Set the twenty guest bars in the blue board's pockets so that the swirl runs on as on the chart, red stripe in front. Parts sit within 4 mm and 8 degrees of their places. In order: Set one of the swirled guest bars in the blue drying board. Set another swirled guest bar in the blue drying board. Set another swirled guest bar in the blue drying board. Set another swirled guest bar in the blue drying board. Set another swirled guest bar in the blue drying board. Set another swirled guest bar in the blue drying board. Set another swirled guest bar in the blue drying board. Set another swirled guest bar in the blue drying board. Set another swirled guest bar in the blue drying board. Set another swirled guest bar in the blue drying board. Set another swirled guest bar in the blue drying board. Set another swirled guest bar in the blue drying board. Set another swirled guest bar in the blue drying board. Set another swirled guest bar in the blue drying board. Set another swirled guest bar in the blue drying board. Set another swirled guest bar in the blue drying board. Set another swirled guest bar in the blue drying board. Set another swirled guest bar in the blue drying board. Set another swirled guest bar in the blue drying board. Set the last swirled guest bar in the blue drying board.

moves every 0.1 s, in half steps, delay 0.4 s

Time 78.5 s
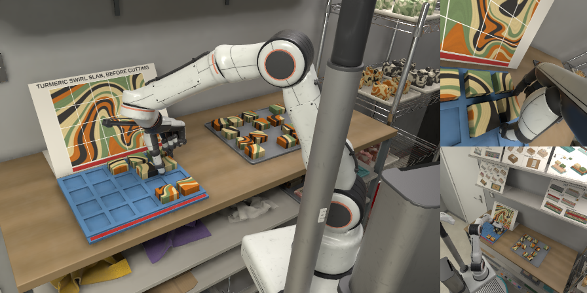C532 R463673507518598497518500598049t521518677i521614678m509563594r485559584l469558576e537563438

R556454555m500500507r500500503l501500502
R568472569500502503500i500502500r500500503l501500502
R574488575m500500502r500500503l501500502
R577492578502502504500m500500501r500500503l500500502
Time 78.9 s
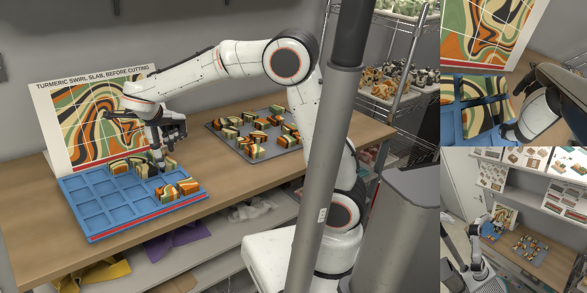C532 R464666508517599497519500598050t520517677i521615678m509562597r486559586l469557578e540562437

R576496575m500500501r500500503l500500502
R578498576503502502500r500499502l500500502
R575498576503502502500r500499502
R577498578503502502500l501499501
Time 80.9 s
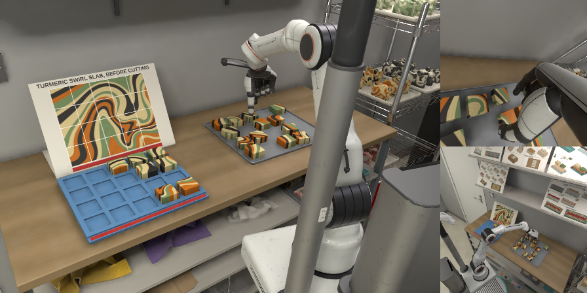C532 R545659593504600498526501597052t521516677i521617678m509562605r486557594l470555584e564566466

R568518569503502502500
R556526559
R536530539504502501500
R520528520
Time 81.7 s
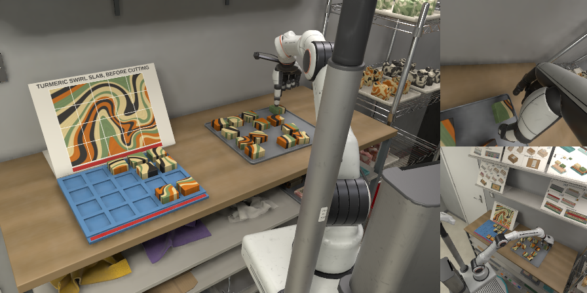C532 R572666621500600498527502596052t521516677i521617678m509562605r486557594l470555584e572582487

hold
R501500498
R500500497
hold
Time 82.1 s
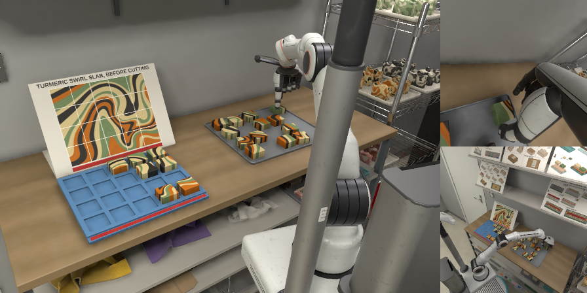C532 R572667622500600500528500596052t521516677i521617678m509562605r486557594l470555584e572582487

hold
hold
R498518496
R496534495500498500500t500503500i500497500
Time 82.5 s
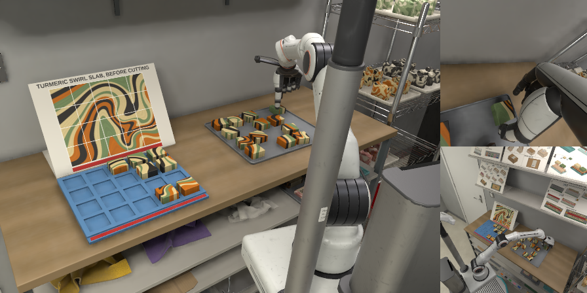C532 R572667622500600500528500596052t521516677i521617678m509562605r486557594l470555584e572582487

R496538495t500505500i500495500
R500524497t500505500i500495500
R500514497t500504500i500495500
R501506498t500504500i500495500
R501502498t500499500i500500501
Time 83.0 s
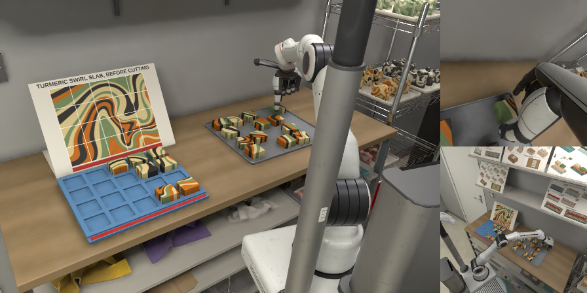C532 R572671621501600499527500596051t521517677i521616678m509562605r486557594l470555584e572582488

Rt500503500i501497500m500500499r500500498l500500499
Rt500505499i501495499m500499495r500500496l501501496
Rt500506499i500494499r500500496
Rm500500495r500500496l501501496
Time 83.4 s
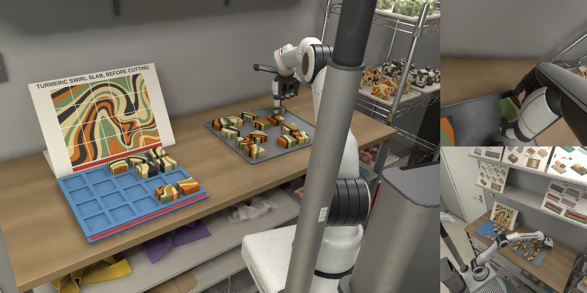C532 R572675621500600500527500596044t522521677i521611678m509562605r486557594l470555584e572583488

Rm500500495r500500496l500501497
R498496499r500501496l500501497
R498494499t500505500m500501497r500501497l500501497
hold
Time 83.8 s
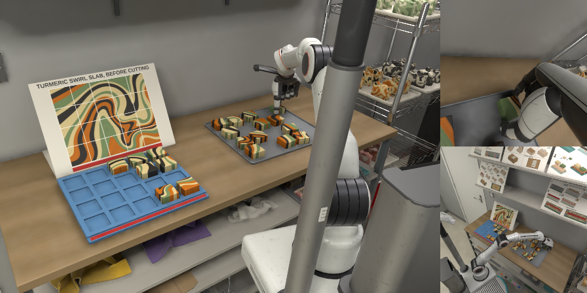C532 R572676621500600500527500596043t522522676i521611678m509561601r486557590l470556580e572583488

Rm500501498r500502498
hold
hold
R500478497
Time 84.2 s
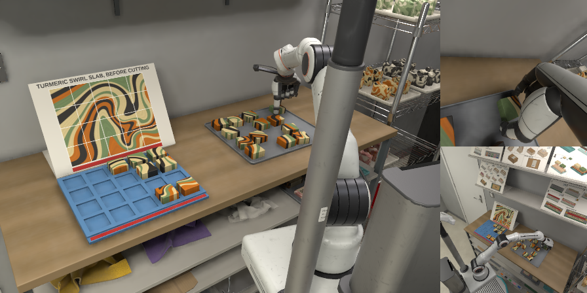C532 R572675621500600500527500596043t521522676i521611678m509562595r486558585l469558576e572583488

R499458494
R486438482
R471434466
R453448442500498500500
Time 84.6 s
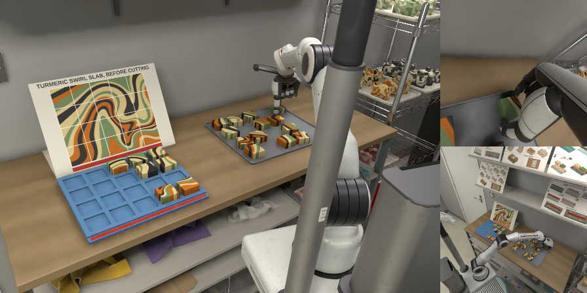C532 R572674621500600500527500596044t521522677i521611678m509563594r486559584l469558576e572583488

R439468424
R430484417
R430492417497498500500
R430498417
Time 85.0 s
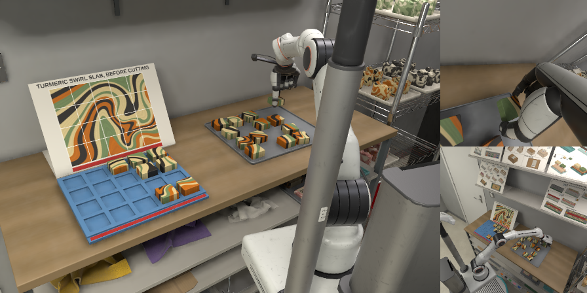C532 R567663616500600500527499596044t521522677i521611678m509563594r486559584l469558576e571577483

R429498414497498500500
R429500414
R431500416
R430500417497498500500
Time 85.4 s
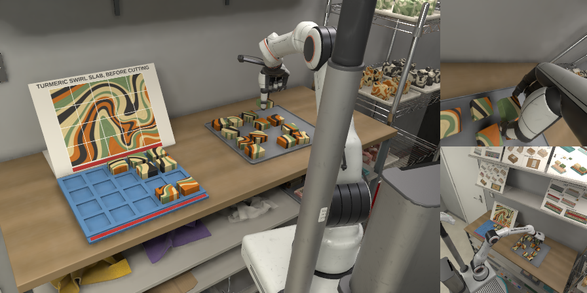C532 R550659597500600501525499597044t521522677i521611678m509563594r486559584l469558576e566565465

R430500417
R431500416
R431500416496498502500
R431500416
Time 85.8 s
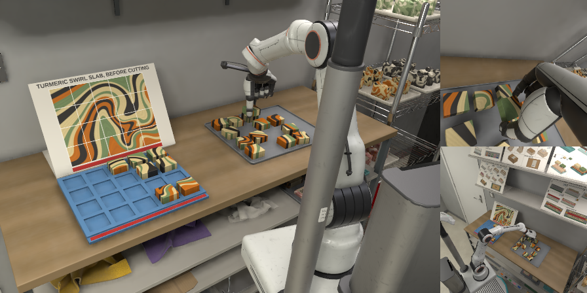C532 R535659579501600502524498597044t521522677i521611678m509563594r486559584l469558576e564559453

R431500416496498499500
R430500417
R430500417497498500500
R431498418
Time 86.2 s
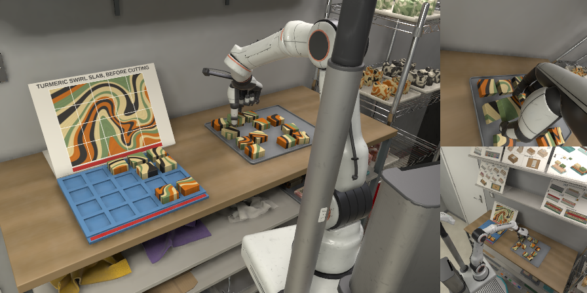C532 R520659561500600502524498597044t521522677i521611678m509563594r486559584l469558576e563556443

R432498417497498500500
R431500416
R430500417496498502500
R431500418496498502500
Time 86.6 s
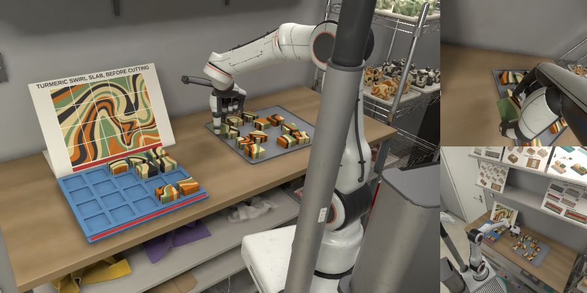C532 R504659543501600502523498597044t521522677i521611678m509563594r486559584l469558576e563555436

R431500418
R431500418497498500500
R430500417
R431500418497496500500
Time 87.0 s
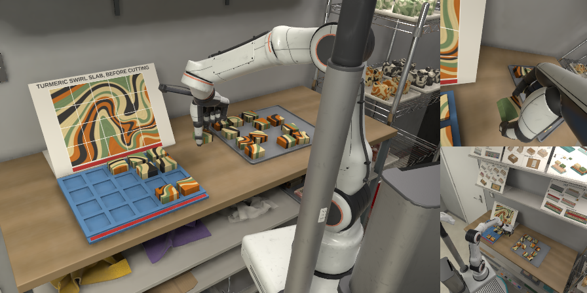C532 R489659525500600501522499598044t521522677i521611678m509563594r486559584l469558576e562555432

R431500418
R430500417
R430500417
R431500418
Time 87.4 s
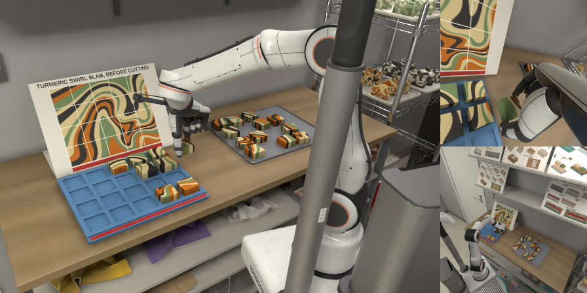C532 R475659509501600502521498598044t521522677i521611678m509563594r486559584l469558576e558555431

R430502420497498500500
R434508425
R443512432496498502500
R460516450496498502500
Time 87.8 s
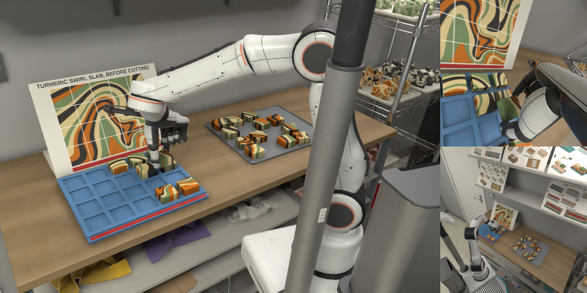C532 R460660491501600502520498598044t521522677i521611678m509563594r486559584l469558576e551557429

R476516469
R490510487
R498502496
hold
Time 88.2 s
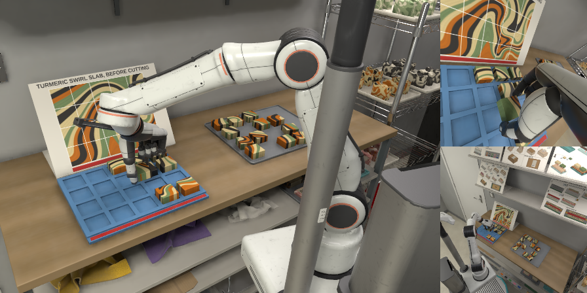C532 R447662476500600501519499598044t521522677i521611678m509563594r486559584l469558576e542560427

hold
hold
hold
R502500501
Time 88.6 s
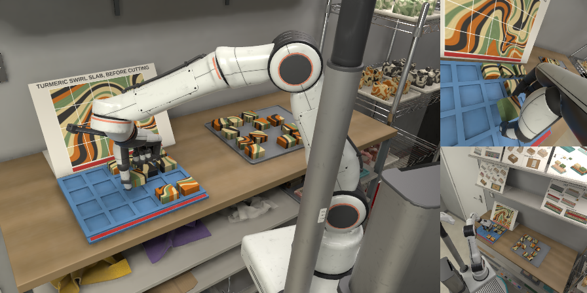C532 R444664473500600500519500598044t521522677i521611678m509563594r486559584l469558576e538561426

hold
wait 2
R501518498
R501536498500498500500
R501540498
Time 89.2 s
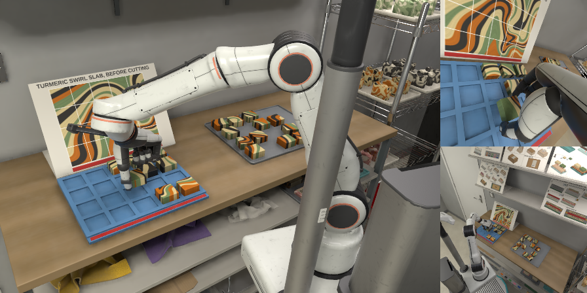C532 R444664473500600500519500598044t521522677i521611678m509563594r486559584l469558576e538561427

R501530498
R503518500
R503510500
hold
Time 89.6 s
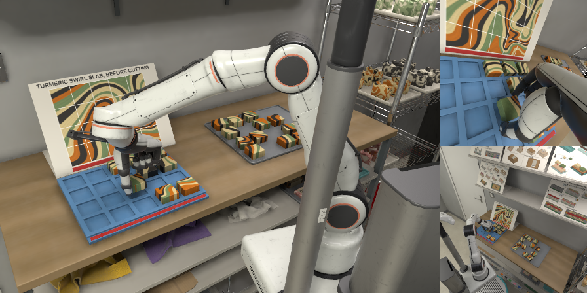C532 R444670473501600500518500598044t521522677i521611678m509563594r486559584l469558576e536562427

hold
Rt500504500i501496500
Rt500501500i500499500
Rt500499500i500501500
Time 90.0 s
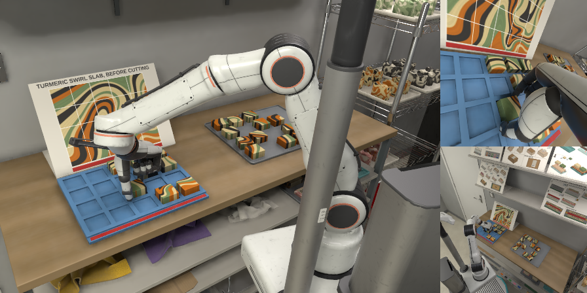C532 R444673473500600500518500598044t521522677i521611678m509563594r486559584l469558576e535563427

Rt500499500i500501500
Rt500498500i500502500
Rt500498500i500503500
Ri500503500
Ri500503500
R502496501
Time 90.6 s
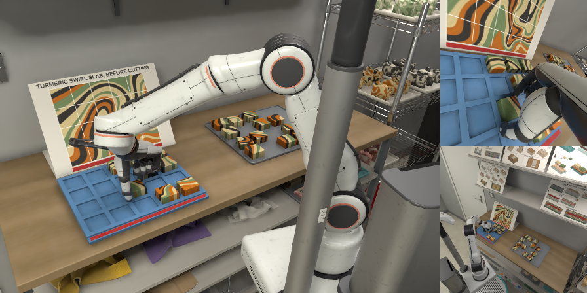C532 R444673473500600500518500598046t521520677i521612678m509563594r486559584l469558576e535563427

R502480501i500502500
R505460504t500497500i500503500m500500502r500499502l500499501
R521446518500492500500i500502500m500499506r500499503l500499502
R540442537500484500500m500499508r499501505l500499502
R558454559500476500500m500500507r499501505l500500502
R570474573500472500500m500500505r500500503l500500502
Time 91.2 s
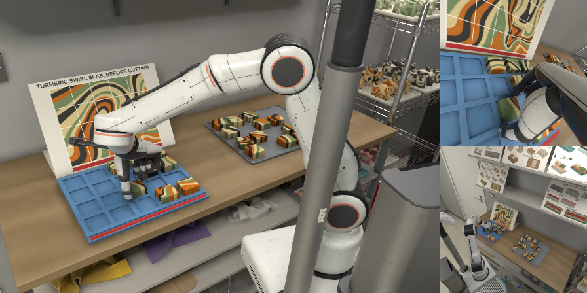C532 R444672473500600500518500598049t521518677i521615678m509563594r486559584l469558576e536562427

R577488578500470500500r500500503l501500502
R578494576502470501500r500499502l501500502
R578496579502470501500m500500501r500499502l500500502
R578498579502470501500l500500502
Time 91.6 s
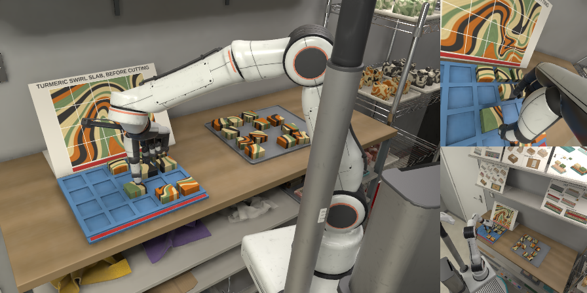C532 R453660483501600500504500600053t521516677i521617678m509562603r486559590l469557579e553556428

R577498578502470501500r500499502l500500502
R575498576502470501500l501500502
R572498571502472501500
R565498564502476501500l501499501
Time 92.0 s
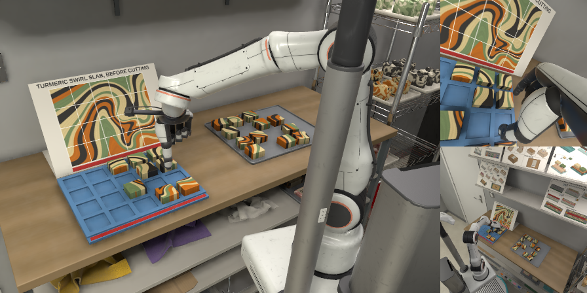C532 R470659500500600499480501598052t521516677i521617678m509562605r486558592l469556581e567553426

R559496562504478501500l500499501
R555496556504480501500
R552498551503482500500
R550500550501482498500
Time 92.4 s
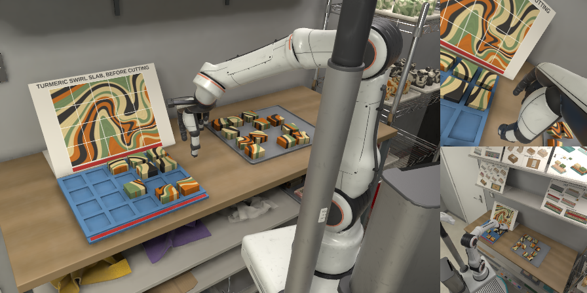C532 R485659516500600499458501591053t521516677i521617678m509562605r486557594l470556583e573553424

R548500549500482500500
R548498549502482501500
R552498551503480500500
R555498554501478498500
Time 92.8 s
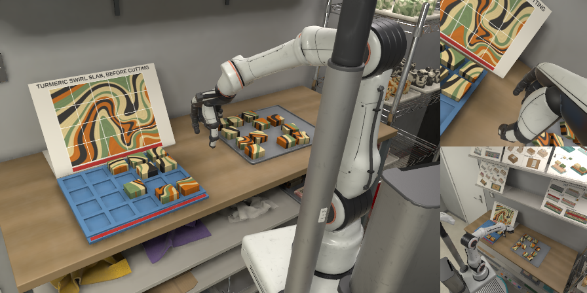C532 R496659528500600500444500583053t521516677i521617678m509562605r486557594l469555584e572553426

R562500561500476500500
R568500569500474500500
R574500575500470500500
R575500576500468500500
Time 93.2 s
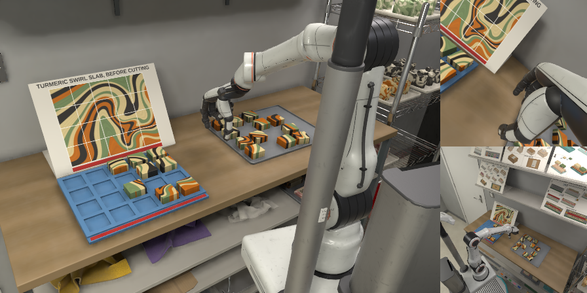C532 R505659538500600500434500575053t521516677i521617678m509562605r486557594l469555584e571553430

R577500578500470500500
R577500580500470500500
R576502579500470500500
R575506576500470500500
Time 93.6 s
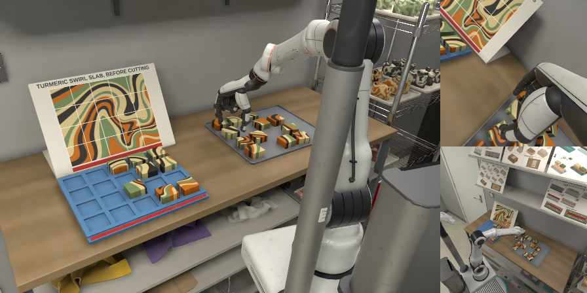C532 R522659555500600500418500557053t521516677i521617678m509562605r486557594l469555584e570557448

R572516571500472500500
R564524565501474498500
R545530546501480498500
R525530524501490498500
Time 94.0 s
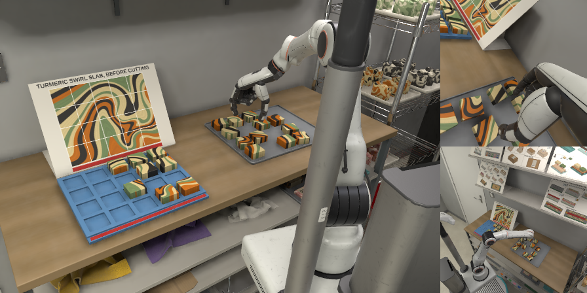C532 R536659571500600500408500539053t521516677i521617678m509562605r486557594l469555584e573564464

R510522507
R502506501501500498500
hold
hold
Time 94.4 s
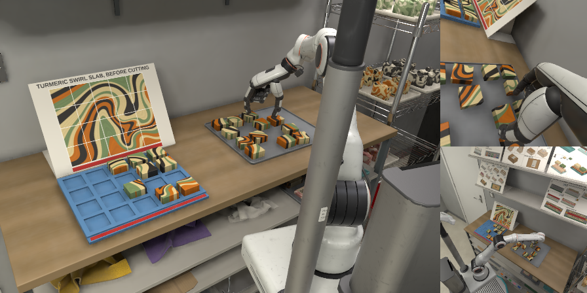C532 R550665585499600500402500520053t521515677i521617678m509562605r486557594l469555584e578578484

hold
hold
hold
R500498497
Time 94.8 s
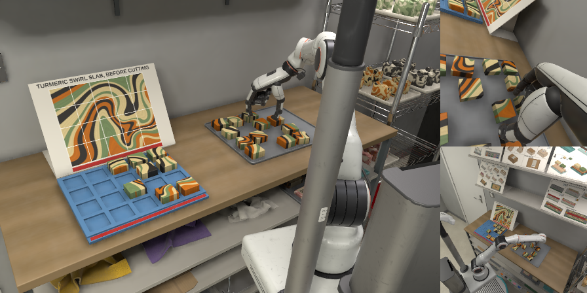C532 R551667586500600500402500519053t521516677i521617678m509562605r486557594l469555584e578579484

hold
R500498497
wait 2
R498516496500498500500
R495532496t500503500i500497500
R495536496t500505500i500495500
R498526499t500505500i500495500
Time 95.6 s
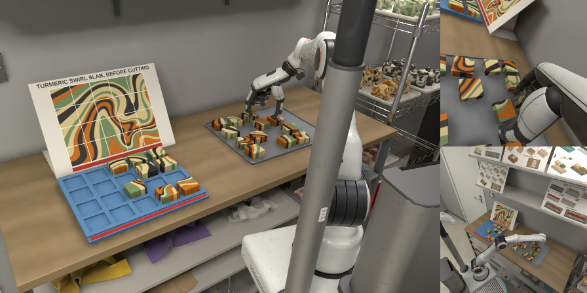C532 R551667586500600500402500519053t521516677i521617678m509562605r486557594l469555584e578578484

R500516497t500504500i501495500
R501506498t500504500i501495500
R501500498t500499500i500500501
Rt500503500i500497500m500500498r500500498l501500499
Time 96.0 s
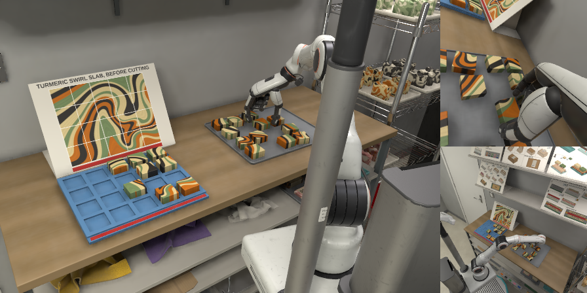C532 R550674586500600500402500518046t521520677i521612678m509562605r486557594l469555584e578580486

Rt500504500i500495500m500500495r500500496l501501496
Rt500506499i500494499r500500496
R501494498i500494499m500500495r500500496l501501496
R501478498m500500496r500500496l500501497
R498458496500502500500t500506500i501494500m500500496r500500496l500501497
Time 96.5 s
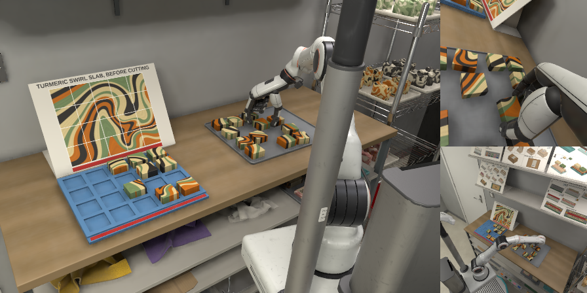C532 R550675586500600500402500518044t521521677i521611678m509562603r486557592l470556582e578580486

R486440479500512500500m500501496r500501497l500501498
R470434460500526500500
R456448439500540500500r500502498l500500499
R447470428500548500500
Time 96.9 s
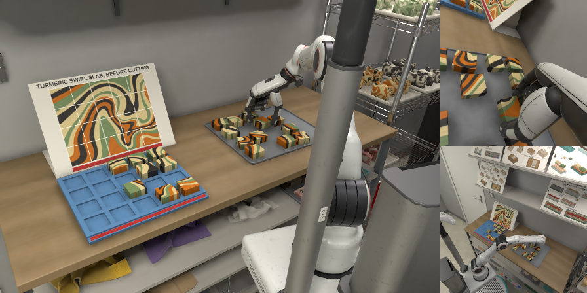C532 R550671585500600500402500519043t521521676i521610678m509562597r486557587l470557578e578579484

R443486420500554500500
R441490418501556498500
R447494425503550500500
R454496435503542500500
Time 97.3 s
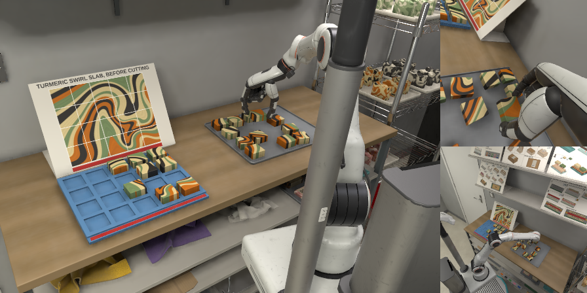C532 R541661574500600500411500545044t521521677i521610678m509563594r486559584l469558576e574564465

R461498446500538500500
R464498451500534500500
R468498456500528500500
R468498459498526499500
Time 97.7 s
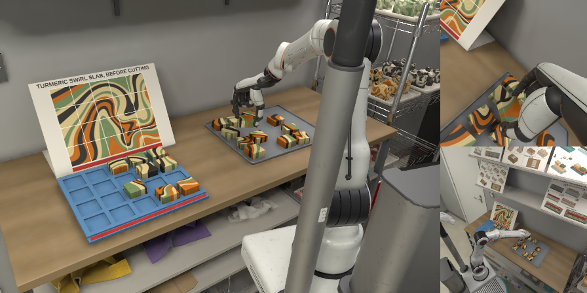C532 R531660560500600500432500573044t521521677i521610678m509563594r486559584l469558576e572557447

R472498461498526499500
R472498461500526500500
R472496461500526500500
R472498461499526502500
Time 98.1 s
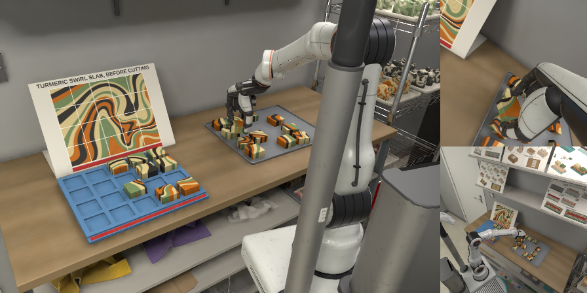C532 R523660550500600500452500588044t521521677i521610678m509563594r486559584l469558576e572554433

R470500460497528500500
R468500456498530499500
R466498455498532499500
R458500443498540499500
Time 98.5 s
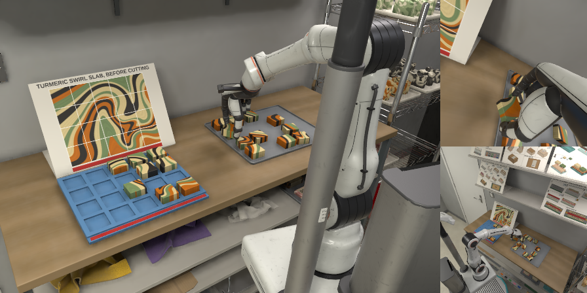C532 R516660540500600500473500596044t521521677i521610678m509563594r486559584l469558576e573553425

R449500432498548499500
R443498422498554499500
R442500421498558499500
R440502420497558498500
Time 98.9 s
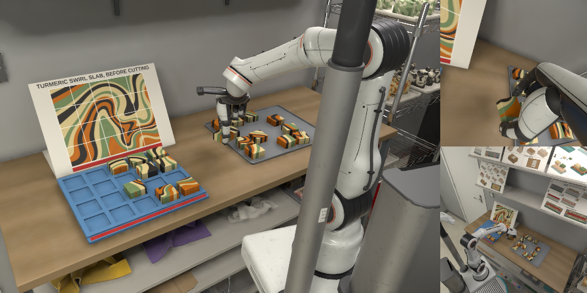C532 R508660530500600500499500600044t521521677i521610678m509563594r486559584l469558576e574553424

R438502419496558499500
R440502417496558499500t502506499l501500500
R438502416494558498500
R438502416493560500500
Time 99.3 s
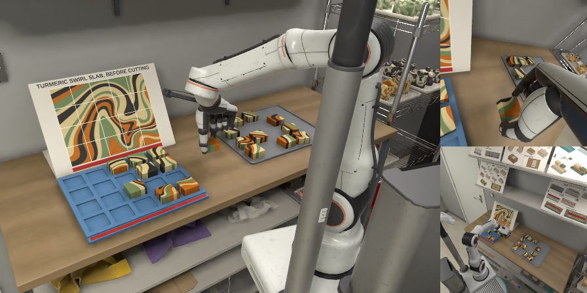C532 R495659513500600502541498591044t521521677i521610678m509563594r486559584l469558576e566554428

R440502417494558501500
R441502416494558501500
R440502417494558501500
R440504417494558501500
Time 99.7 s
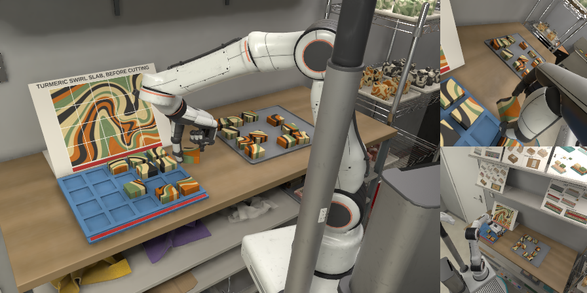C532 R482659497500600503573498569044t523521676i521610678m509563594r486559584l470558576e553556431

R440506417494558501500t499506500
R441508418494556501500
R447510428493550502500
R459514442495540504500
